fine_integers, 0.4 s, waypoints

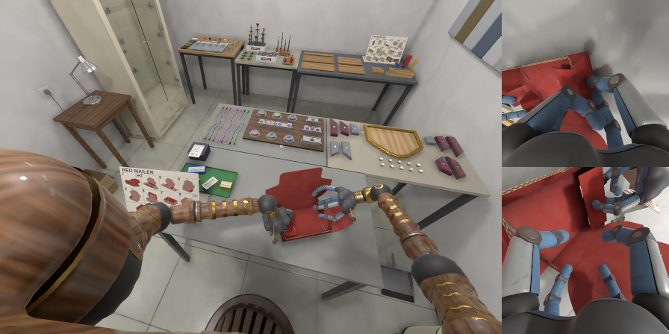R 700 -121 129, -21 80 -57, 65 54 53, 89, tips 0 -55 179, 54 0 179, 0 54 179, -55 0 179. L 542 30 64, 17 -28 -95, -86 44 -28, 51, tips 0 18 179, -26 0 113, 3 -52 177, -28 1 179. Base. Camera 110 28 1030, 60 23 -77, 36 -93 0
69973,-12065,12936,-7399,-22944,-10690,8940,0,-5463,17906,5441,11,17890,27,5436,17893,-5504,-30,17915,54216,3005,6377,-15848,26581,-5178,5053,0,1773,17904,-2591,17,11344,295,-5240,17710,-2800,91,17897,0,0,0

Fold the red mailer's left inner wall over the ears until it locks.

68921,-12751,11712,-7411,-22970,-10677,8956,0,-5474,17904,5445,11,17883,27,5447,17886,-5493,-19,17921,54227,2988,6361,-15839,26584,-5173,4976,0,1824,17956,-2577,21,11348,272,-5154,17702,-2481,-310,17815,0,2,1
